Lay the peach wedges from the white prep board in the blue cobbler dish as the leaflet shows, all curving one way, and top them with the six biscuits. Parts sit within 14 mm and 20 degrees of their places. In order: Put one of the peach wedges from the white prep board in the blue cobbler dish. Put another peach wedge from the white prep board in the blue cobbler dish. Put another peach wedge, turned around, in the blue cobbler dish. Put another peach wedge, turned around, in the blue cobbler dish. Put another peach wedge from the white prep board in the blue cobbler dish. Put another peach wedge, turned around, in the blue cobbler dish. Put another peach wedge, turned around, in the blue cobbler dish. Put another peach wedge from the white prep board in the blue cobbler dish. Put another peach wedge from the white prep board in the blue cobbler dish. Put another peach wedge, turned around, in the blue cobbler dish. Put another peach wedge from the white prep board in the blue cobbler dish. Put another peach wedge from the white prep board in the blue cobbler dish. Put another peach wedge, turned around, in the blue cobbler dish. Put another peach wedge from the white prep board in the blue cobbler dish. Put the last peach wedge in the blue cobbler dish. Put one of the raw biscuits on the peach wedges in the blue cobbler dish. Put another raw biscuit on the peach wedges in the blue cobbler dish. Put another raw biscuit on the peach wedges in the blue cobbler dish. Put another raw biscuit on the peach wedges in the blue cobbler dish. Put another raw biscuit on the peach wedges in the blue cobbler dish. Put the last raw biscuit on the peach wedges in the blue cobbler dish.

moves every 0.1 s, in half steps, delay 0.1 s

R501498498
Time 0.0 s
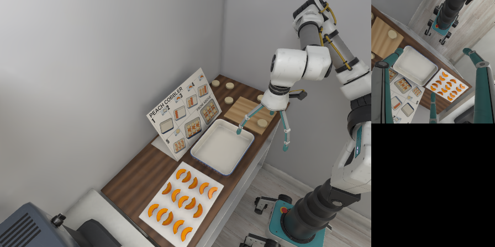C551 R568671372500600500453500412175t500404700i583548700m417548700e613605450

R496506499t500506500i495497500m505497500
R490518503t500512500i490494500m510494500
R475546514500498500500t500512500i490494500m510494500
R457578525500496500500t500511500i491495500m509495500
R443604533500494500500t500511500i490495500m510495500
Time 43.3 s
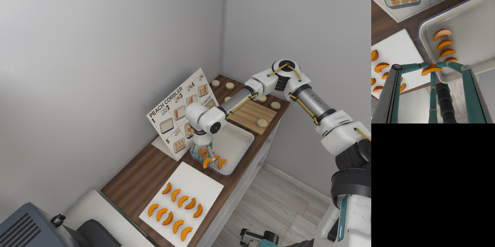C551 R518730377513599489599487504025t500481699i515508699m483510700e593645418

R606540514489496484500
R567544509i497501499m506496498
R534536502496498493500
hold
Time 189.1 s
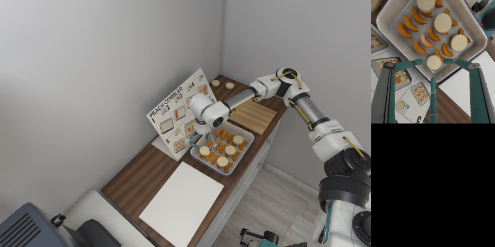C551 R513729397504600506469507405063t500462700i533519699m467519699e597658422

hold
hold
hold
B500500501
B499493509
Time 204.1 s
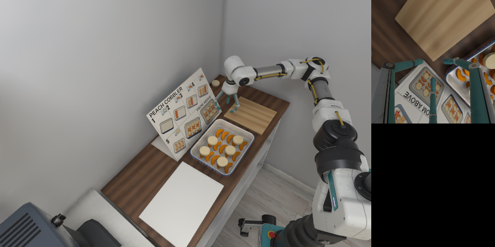C551 R546730462495599509468507405063t500462699i533519699m467519699e642670455

R536498663502488504500
R526498665502488504500
R510496666502488504500
R494496666504490504500
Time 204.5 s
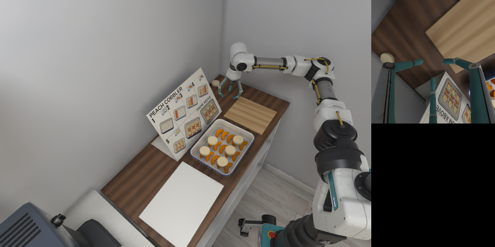C551 R552730489492599508475506403063t500462699i533519699m467519699e645670454

R474496663504490504500
R452498655504490504500e364490512
R436504638504490502500e338482502
R425512614504492502500e324482489
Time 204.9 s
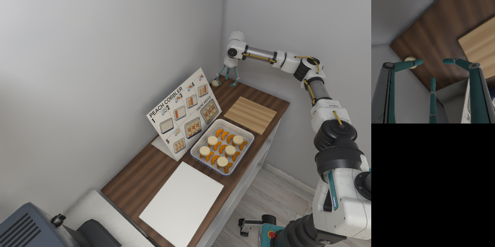C551 R549730515490599507480505402063t500462699i533519699m467519699e632670456

R430520586506494502500
R447526553506496502500
R469526527
R486518508
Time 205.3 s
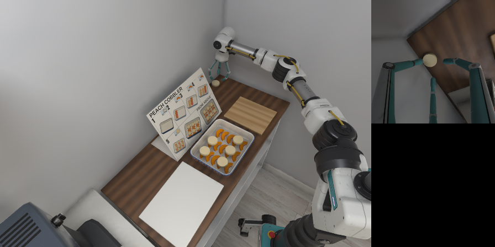C551 R538734531489599507484505401063t500462699i533519699m467519699e607668454

hold
hold
hold
hold
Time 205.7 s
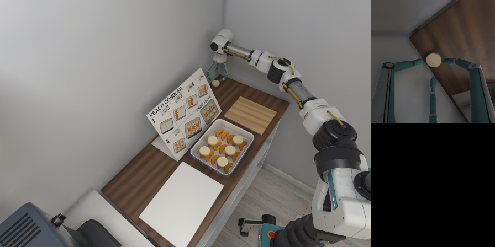C551 R536736533488599509485507401063t500462699i533519699m467519699e603669454

hold
R504512496t500498500i502501500m498501500
R504528500
R504542502502500502500
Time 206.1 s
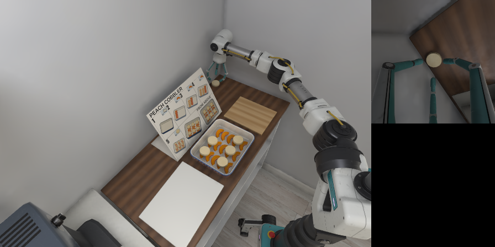C551 R536738533488599509485507401064t500461699i533519699m467519699e604669454

R504548502
R506544500
R506538498
R504528498
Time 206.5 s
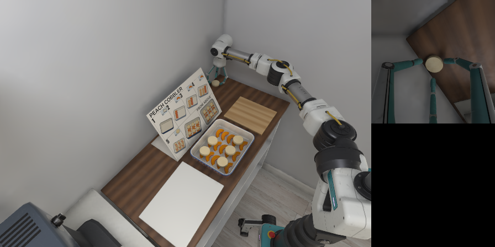C551 R537745535488599509485508401066t500460699i534520699m466520699e603672454

R504518496
hold
hold
Ri501501501
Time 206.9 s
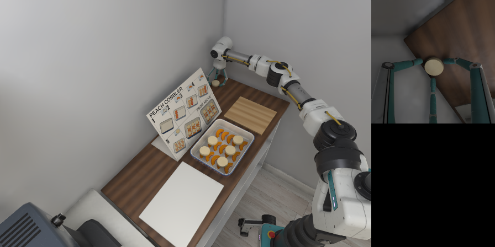C551 R537748535488599510485508401066t500460699i534519699m466520699e603673453

hold
hold
Rt500505500i497498501m504498500
hold
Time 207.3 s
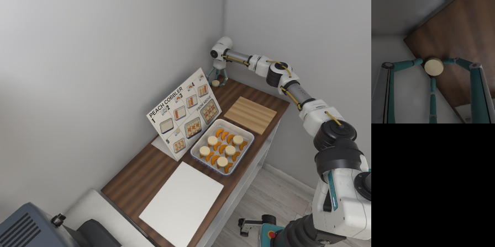C551 R537748535488599509485507401066t500460699i534519699m466520699e602673453

Ri496498501
Rt500504500m504498500
Rt500504500i496498500m504498500
Rt500505500i496498500m504498500
Rt500504500m504498500
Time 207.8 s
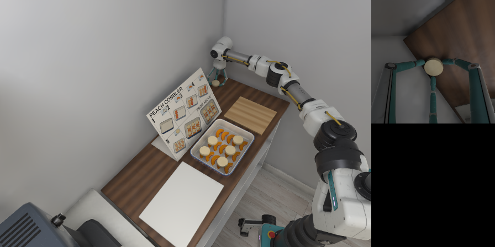C551 R537748535488599509485507401055t500468699i531518699m472517699e602673453

Rt500504500i497498500m504498500
Rt500499500i501501501m504498500
R502500494t500503499i496498500m504497499
Rt500508498i490495498m509494497
Rt500512497i485492497m513492496
R504490494
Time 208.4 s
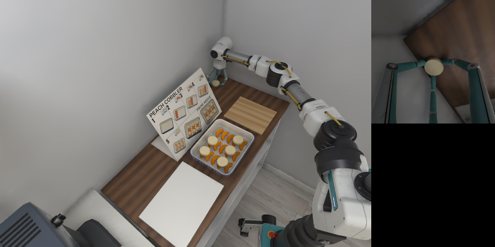C551 R537748535488599509485508401049t500470699i529516699m475515699e602673453

R506470494
R516442482
R533410461
R548398433500498502500
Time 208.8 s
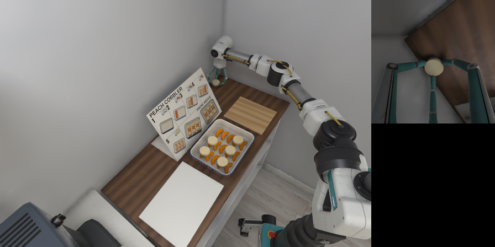C551 R537745535488599510485508401047t500471699i528516699m475514699e605672454

R557412398
R556436368
R544460343
R529478325
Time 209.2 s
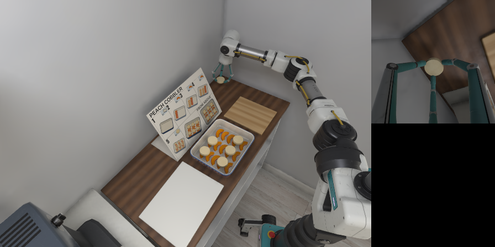C551 R544732522487599510485508401047t500472699i528516699m475514699e627670456

R513492316498498498500
R501496310
R491500310496496498500
R483500310
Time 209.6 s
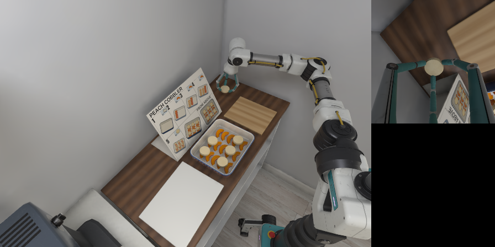C551 R547729495487598511486509401047t500472699i528516699m475514699e643670455

R475500313
R469500313496498500500
R463498315
R461498317498498500500
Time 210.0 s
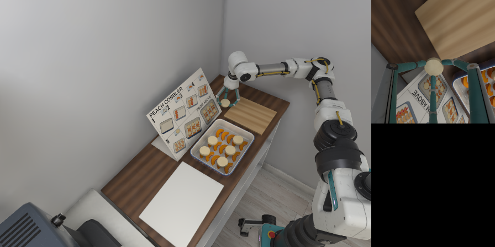C551 R544730465487599510487509401047t500472699i528516699m475514699e645670454

R461504329i487491497m513494497
R464510347498498500500
R473518385e444500508
R482522424498498500500
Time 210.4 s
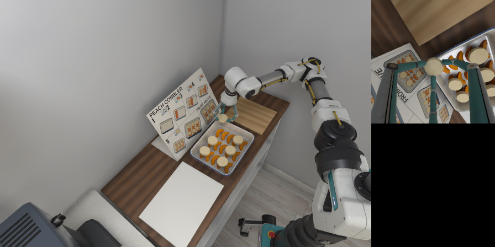C551 R538730438487599510488508401047t500472699i529516699m476515699e635671456

R491516458
R497510480t500509498i486492496m511492497
hold
hold
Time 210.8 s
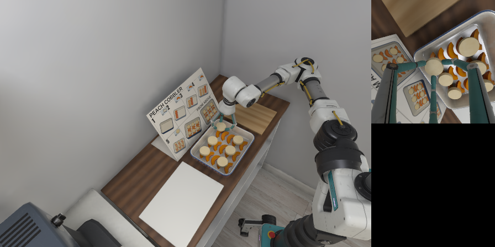C551 R535734429487599509488508401047t500472699i529516699m476515699e629671456

hold
R500512500
R500526500
R500534500
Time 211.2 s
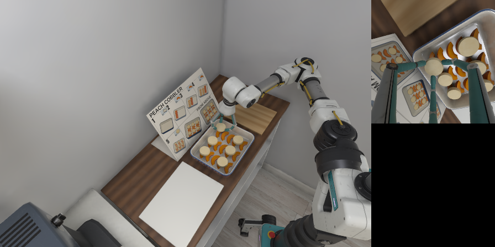C551 R535734429487599509489508401047t500471699i528516699m475514699e629671456

R500534500
R500526500
R500518498
hold
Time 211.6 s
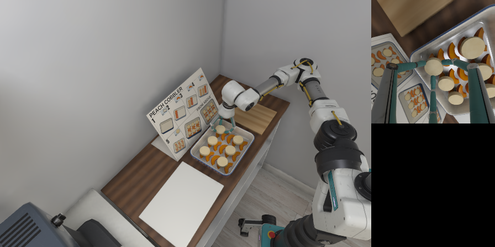C551 R535739429487599509489507401047t500471699i528516699m475514699e630672456

hold
hold
R502498498
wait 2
Rt500505499i493496498m506497498
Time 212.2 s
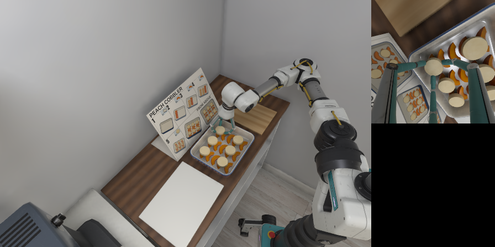C551 R535741429487599509489507401047t500471699i528516699m475514699e630672456

Rt500501500i500500501m500500501
Rt500499500i501500500m499500500
Rt500498500i501500500m499500500
Rt500497500i501501499m498501499
Rt500497500i502501500m498501500
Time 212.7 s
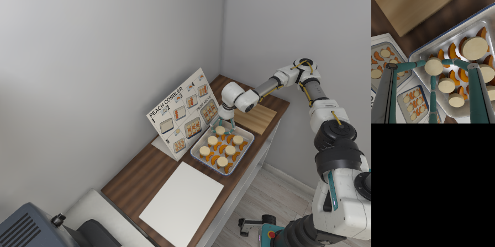C551 R535741429487599509489507401051t500469699i530517699m474515699e630672456

Rt500494500i504503500m494503500
Ri502501500
Ri501501500m496502500
Rt500498501
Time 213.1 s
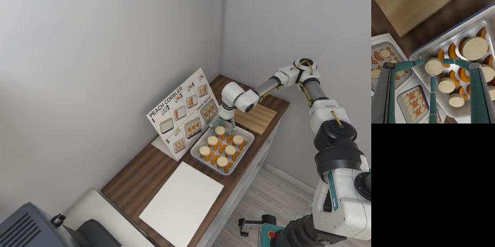C551 R535741429487599509489508401061t500463699i533519699m468518699e630672456

R502490496
R502476496
R500444498498500498500
R500408498496500494500
R498378500492500488500
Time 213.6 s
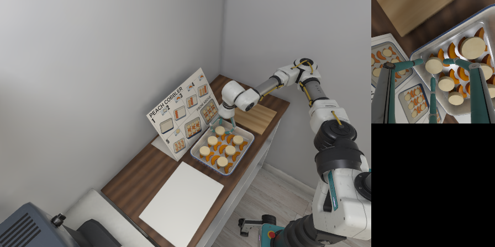C551 R535738429487599509488507401062t500462700i533519699m468518699e630672456

R498360500487500480500
R498370498487500480500
R498396498490500482500e454470499
R500430498492498488500
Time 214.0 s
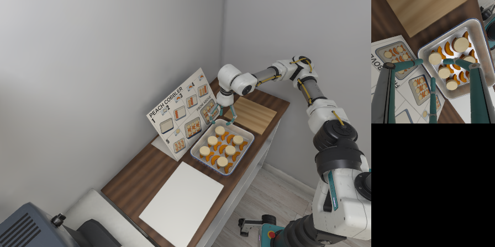C551 R535719429494600503488503401062t500462700i533519699m468518699e623668456

R502460498
R502480498498500496500
hold
hold
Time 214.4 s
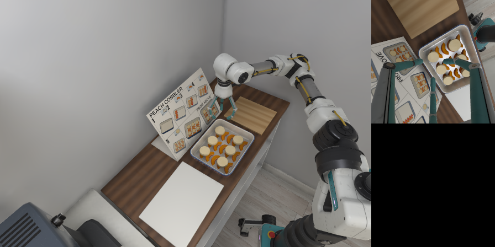C551 R535711429500600500489500401062t500462700i533519699m468518699e619665456

hold
hold
hold
hold
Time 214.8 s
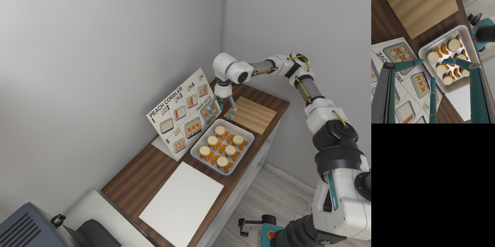C551 R535710429500600500489500401062t500462700i533519699m468518699e618665456

hold
hold
hold
hold
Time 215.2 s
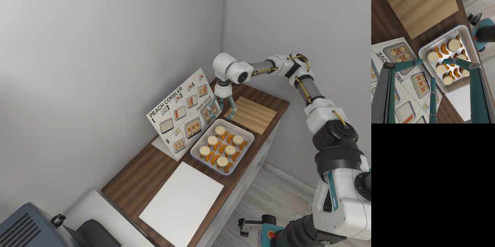C551 R535710429500600500489500401062t500462700i533519699m468518699e618665456

done
